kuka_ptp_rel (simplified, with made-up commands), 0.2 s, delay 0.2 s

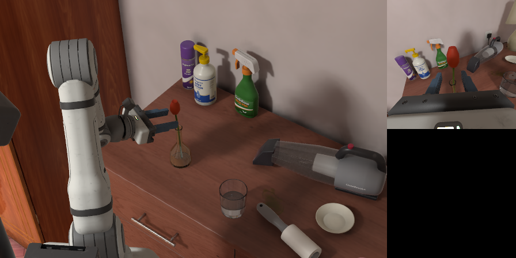R joints -13 23 139 -108 68 -14, 523 -98 1013, 57 -78 -26, -81 -58 -6, 47. Torso joints 490. Camera -785 -347 2227, 72 10 -69, 10 -99 -4

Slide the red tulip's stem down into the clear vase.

PTP_REL {A1 -4.71, A2 -2.38, A3 0.94, A4 5.06, A5 1.21, A6 -1.78}
GRIP(69.7)
